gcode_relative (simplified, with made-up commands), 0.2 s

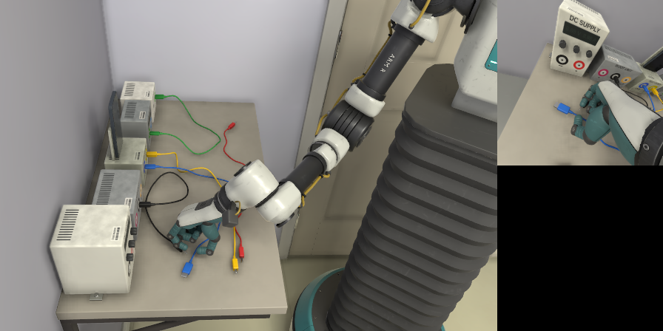R 509 -420 19, 21 7 -97, 30 -95 0, 9, tips 18 30 107, 18 64 108, 6 43 74, -10 40 66, -22 39 59. Base. Camera 991 -64 786, -68 -35 -65, -52 85 9

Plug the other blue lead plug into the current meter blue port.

G91 G1 X5.3 Y2.0 Z-10.0 A-0.3 B1.8 C-0.4 S8.8
